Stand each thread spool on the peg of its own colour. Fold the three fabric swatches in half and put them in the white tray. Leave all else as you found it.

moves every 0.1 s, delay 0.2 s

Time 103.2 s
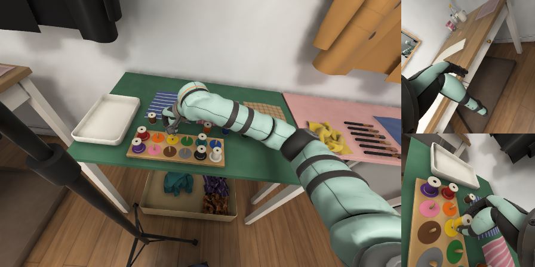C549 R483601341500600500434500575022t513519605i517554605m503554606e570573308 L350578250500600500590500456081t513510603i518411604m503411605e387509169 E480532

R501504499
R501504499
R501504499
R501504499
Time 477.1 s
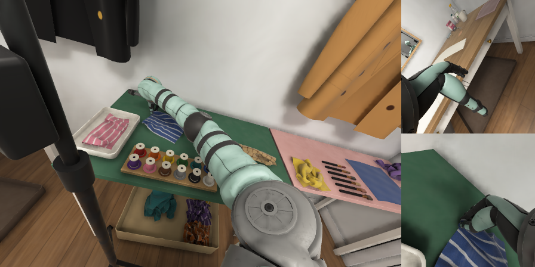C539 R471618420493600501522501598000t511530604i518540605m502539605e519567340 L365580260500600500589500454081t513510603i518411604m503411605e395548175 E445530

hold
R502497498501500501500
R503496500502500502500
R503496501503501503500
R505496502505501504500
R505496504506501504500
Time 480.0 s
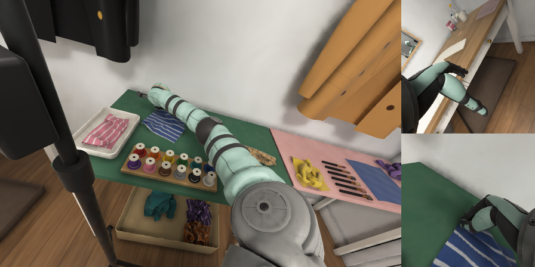C539 R474618427480597516525489596000t511530604i518540605m502539605e528570342 L365580260500600500589500454081t513510603i518411604m503411605e395548175 E445530

hold
R501499499t503513495i499494497m501501499
Rt502497499i500511501m501515501
R501498499t501486500i500521501m501522501
R501498500t501483501i500521501m500522501
Rt501484500i500517499m501514500
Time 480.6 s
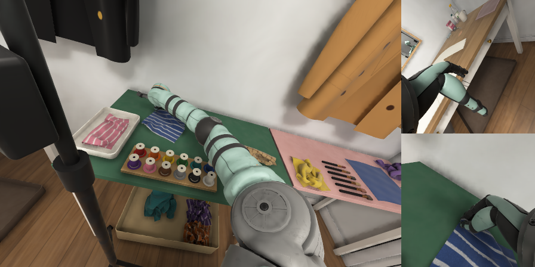C539 R474619427480597516525489596002t512531604i518544605m503546605e528570342 L365580260500600500589500454081t513510603i518411604m503411605e395548175 E445530

R501498498t500487500i500508499
R501498499t500489500i500503500
hold
R501498499
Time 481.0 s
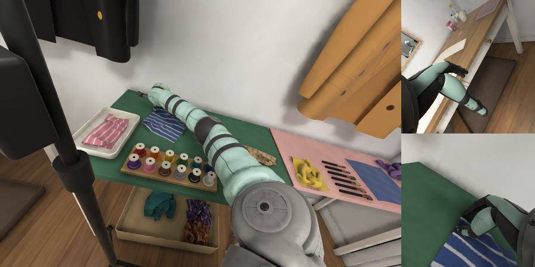C539 R474618428480597516525489596036t513516604i518564605m504563605e527569342 L365580260500600500589500454081t513510603i518411604m503411605e395548175 E445530

Ri500499500
R501499499
Rt499497500
Rt499498500
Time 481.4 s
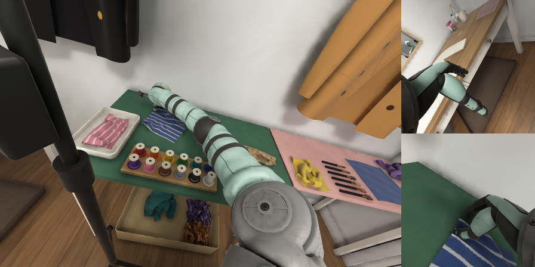C539 R474618428480597516525489596039t513512604i518564606m504564605e527569342 L365580260500600500589500454081t513510603i518411604m503411605e395548175 E445530

Rt499499501
Rt499500501
hold
Rt499501500
hold
R501498498t499498500i500503500m500503500
R501497499t499493500i500507500m500507500
R501496499t499492500
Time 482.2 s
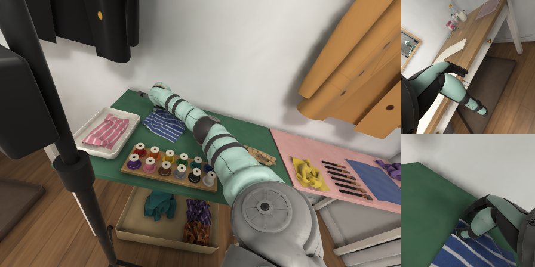C539 R474618429480597516525489596039t513513605i518564606m504564605e526569342 L365581260500600500589500454081t513510603i518411604m503411605e395548175 E445530

R501492498t500492499
R502488497t500496499
R502485497501501500500t501501500
R503483497500502500500
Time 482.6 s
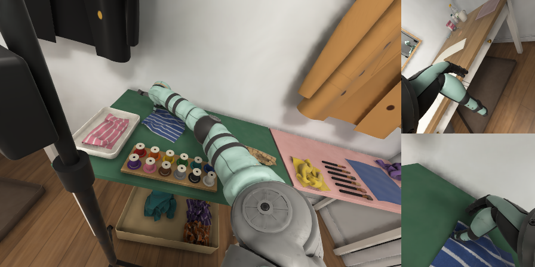C539 R474616428480597516525489596053t512505604i518570606m504570605e528568342 L365580260500600500589500454081t513510603i518411604m503411605e395547175 E445530

R505480496498505499500
R508479494497509499500t500502500
R513480491497511499500
R517482488497512499500
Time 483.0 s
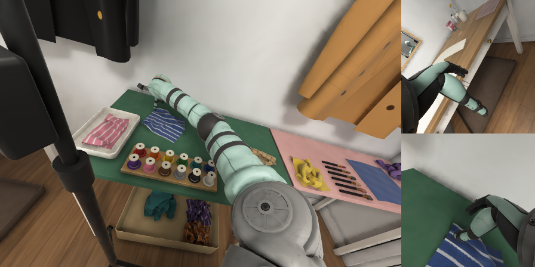C539 R476609428482597516530490595051t513507605i518570606m504571605e529566343 L365580260500600500589500454081t513510603i518411604m503411605e395548175 E445530

R519486487496512498500
R521489487496513498500
R522492487496513498500
R523493488496512498500
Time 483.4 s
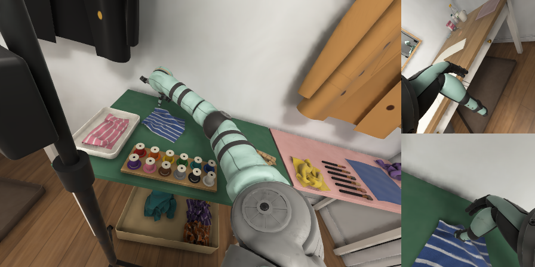C539 R484603423487598514549495587050t513508604i518570606m504571605e534564344 L365580260500600500589500454081t513510603i518411604m503411605e395548175 E445530

R523495488496511499500
R521497490496511499500
R519499492496510499500e502497501
R516499493497508499500
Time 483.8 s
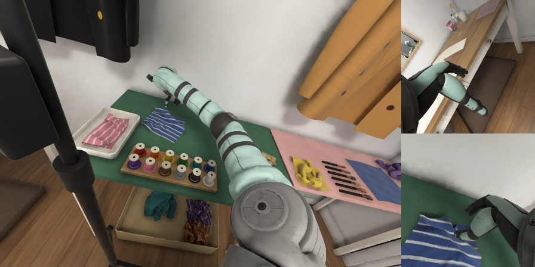C539 R494601418491599510564498577050t513508604i518570606m504571605e539565344 L365580260500600500589500454081t513510603i518411604m503411605e395548175 E445530

R513498494498506499500
R510498495498505499500
R507498496499504499500
R505499496
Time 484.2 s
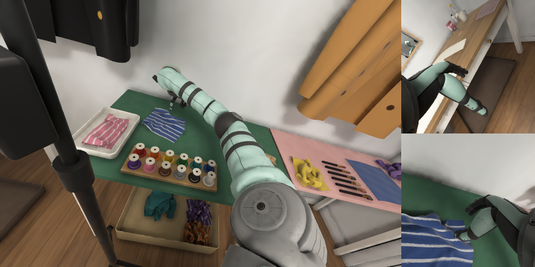C539 R500601416493599507571500570050t513508604i518570606m504571605e542564345 L365580260500600500589500454081t513510603i518411604m503411605e395548175 E445530

R502499497499501500500
hold
R500497499500500500500
hold
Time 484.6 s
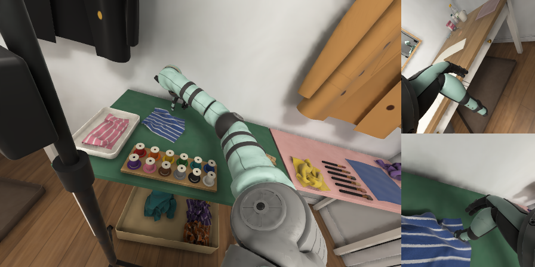C539 R501602415493600506573501568050t513508604i518570606m504571605e542564345 L365580260500600500589500454081t513510603i518411604m503411605e395548175 E445530

R501498498t500499500i500501500m500501500
R501499498
R500500498
R499503497500500499500
R499505496
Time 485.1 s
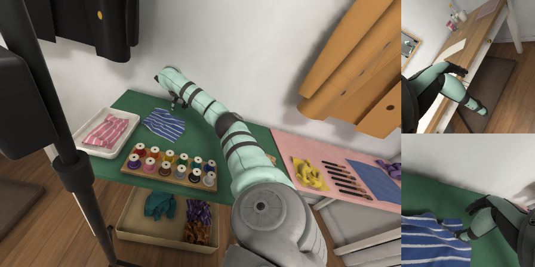C539 R501602415493600506573500568051t513508604i518571606m504571605e542564345 L365580260500600500589500454081t513510603i518411604m503411605e395548175 E445530

R498506496500500498500
R498508496499500498500
R498511496499500498500
R497513496499500498500
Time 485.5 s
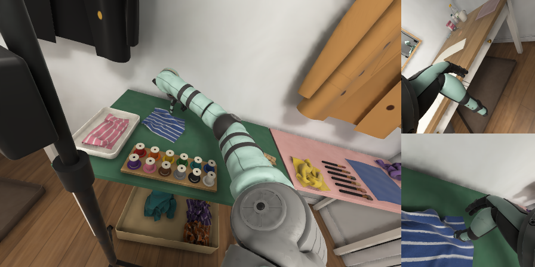C539 R500605415496600506573499568051t513508604i518571606m504571605e541565344 L365580260500600500589500454081t513510603i518411604m503411605e395548175 E445530

R497513496499500498500
R499512496500500498500
R499512496500500498500
R500510498
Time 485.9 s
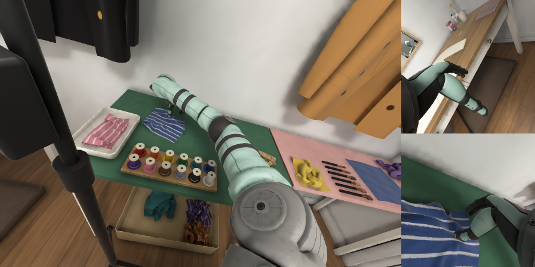C539 R499611414499600504573498568051t513507604i518571606m504571605e538568344 L365580260500600500589500454081t513510603i518411604m503411605e395548175 E445530

R501507498
R500506498
R500503498
R501501498
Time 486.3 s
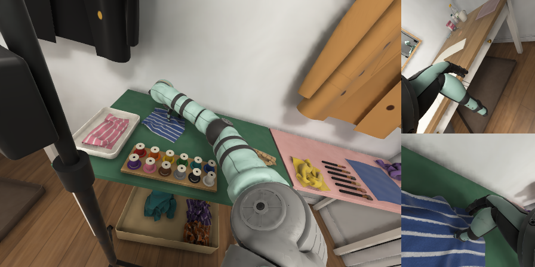C539 R499617413500600504573497568051t513507604i518571606m504571605e536570343 L365580260500600500589500454081t513510603i518411604m503411605e395548175 E445530

hold
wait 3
R501499498
hold
R500500499
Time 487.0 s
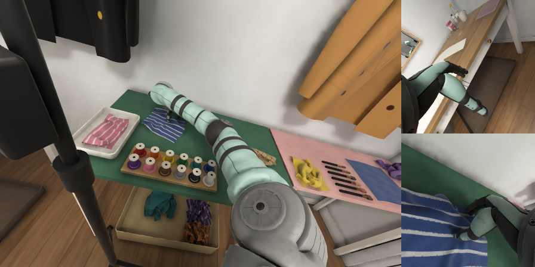C539 R499618413500600504573497568051t513507604i518571606m504571605e536571343 L365580260500600500589500454081t513510603i518411604m503411605e395548175 E445530

R500500499
R501500498
R501499498
hold
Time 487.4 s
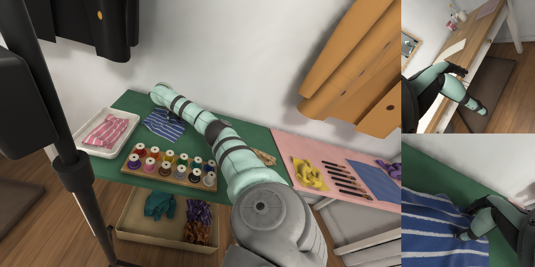C539 R498619413500600504573497568051t513507604i518571606m504571605e536571343 L365580260500600500589500454081t513510603i518411604m503411605e395548175 E445530

hold
Rt500499500
R501499498
hold
R501500499
hold
R500500498
Rt499499500
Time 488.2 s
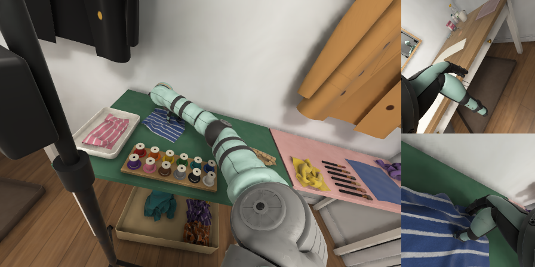C539 R499619413500600504573497568052t513507604i518571606m504571605e536571343 L365580260500600500589500454081t513510603i518411604m503411605e395548175 E445530

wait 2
R501500498500501499500t499493500i500506500m500506500
R503500498500504499500t499486500i500511500m500511500
R504500498500507500500t499480498i500515499m500515500
R504500498500507500500t499478495
R503500497501507499500t500483494
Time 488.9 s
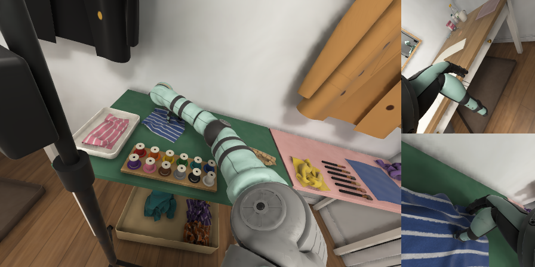C539 R499619414501600504576497565063t513503605i518579606m504579605e534571343 L365580260500600500589500454081t513510603i518411604m503411605e395548175 E445530

R504499497501507499500t500489495
R505499498500507500500t500499500
R505499498500508500500t501507503m499501500
R505499497500508500500t500509504
